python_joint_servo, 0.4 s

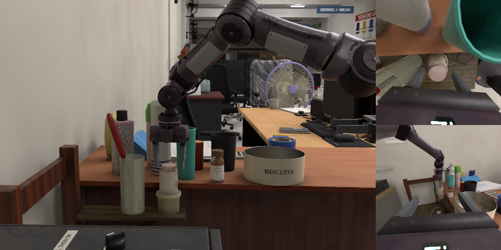R joints 68 25 -111 131 25 -23 -127, 265 210 207, 17 98 -4, 98 -17 -1, 100. L joints -25 117 -19 72 -50 36 77, 358 678 69, 0 0 -100, -18 -98 0, 68. Torso joints 625. Camera -813 597 376, 99 2 -16, 2 -100 1
right.servo_j([1.195, 0.438, -1.945, 2.284, 0.429, -0.394, -2.214])
right.gripper.move(0.100)
left.servo_j([-0.442, 2.041, -0.332, 1.257, -0.880, 0.632, 1.343])
left.gripper.move(0.068)
torso.move(0.625)

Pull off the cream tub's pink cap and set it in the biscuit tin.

left.servo_j([-0.433, 2.038, -0.338, 1.258, -0.880, 0.632, 1.340])
left.gripper.move(0.029)
